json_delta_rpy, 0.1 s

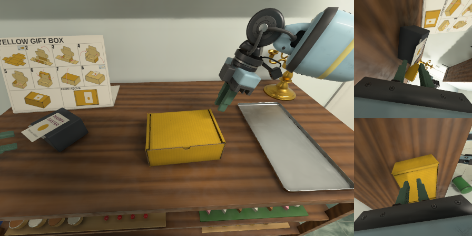R 569 -196 155, 1 30 -95, -100 3 0, 20. L 571 420 90, 52 -78 -35, 28 -24 93, 31. Base. Head -8 41. Camera 219 -12 429, 74 -11 -66, -14 -99 0

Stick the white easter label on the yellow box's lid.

{"left": {"position": {"x": 10.4, "y": -5.4, "z": -1.9}, "rotation": {"roll": 0.0, "pitch": 0.0, "yaw": -0.5}}}
